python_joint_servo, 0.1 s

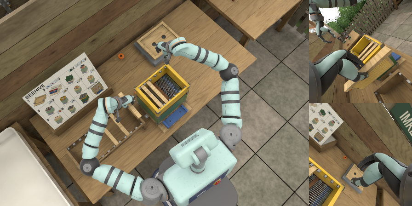R joints 104 61 -58 80 111 -101 66, 617 -202 463, 1 1 -100, 99 13 1, 34, tips 12 16 105, 18 62 105, 3 63 105. L joints 89 58 -53 94 -90 82 129, 509 79 368, 1 -9 -100, -12 99 -9, 17, tips 12 -24 105, 17 -52 106, 3 -54 105. Torso joints 215. Base. Camera 33 233 1740, 28 -18 -94, -57 -82 -1
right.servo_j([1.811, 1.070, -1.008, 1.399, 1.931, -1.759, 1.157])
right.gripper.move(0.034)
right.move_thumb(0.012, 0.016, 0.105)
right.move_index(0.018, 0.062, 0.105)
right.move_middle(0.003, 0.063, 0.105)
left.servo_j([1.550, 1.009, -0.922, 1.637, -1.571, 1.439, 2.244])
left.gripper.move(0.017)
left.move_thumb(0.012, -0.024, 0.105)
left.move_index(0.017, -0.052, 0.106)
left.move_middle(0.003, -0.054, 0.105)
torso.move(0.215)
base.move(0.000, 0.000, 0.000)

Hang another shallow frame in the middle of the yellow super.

left.servo_j([1.635, 0.888, -0.948, 1.574, -1.611, 1.426, 2.329])
left.gripper.move(0.002)
left.move_thumb(0.014, -0.042, 0.099)
left.move_index(0.017, -0.039, 0.101)
left.move_middle(0.003, -0.049, 0.104)
